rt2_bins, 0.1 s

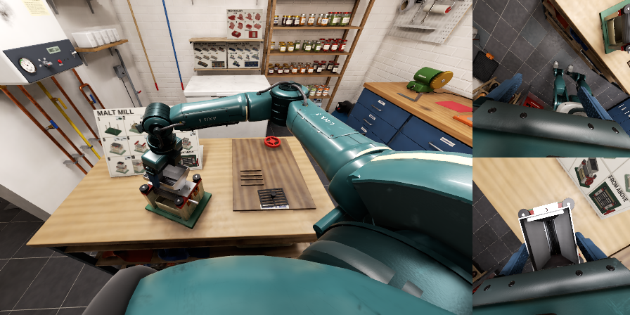R 510 -33 185, 21 15 -97, 61 -79 1, 90. L 298 271 368, 0 0 -100, 0 -100 0, 110. Base. Head -32 43. Camera 100 -44 569, 62 -39 -68, -53 -85 0

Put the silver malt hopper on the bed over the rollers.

0 128 128 127 128 128 128 70 128 128 128 128 128 128 0 128 128 128 128 128
